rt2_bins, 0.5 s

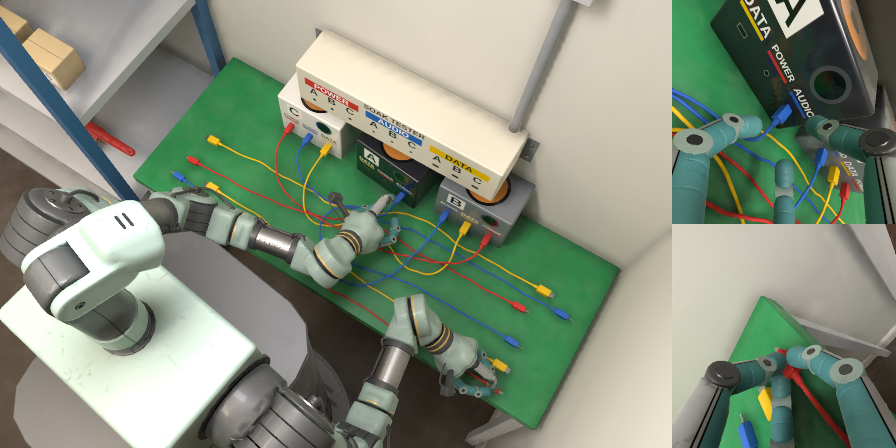R 379 -404 20, 8 -82 -57, -6 57 -82, 5, tips 0 -6 146, 12 4 147, -12 4 147. L 531 -18 82, 85 4 -52, 52 2 85, 45, tips 0 30 147, 26 -15 147, -27 -15 147. Base. Camera 60 -323 1372, 27 26 -93, 63 -77 -3

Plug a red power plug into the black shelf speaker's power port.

0 128 128 144 128 128 128 255 128 128 128 128 128 128 128 128 128 123 127 130 128 128 128 174 128 128 128 128 128 128 128 128 128 128 128 128
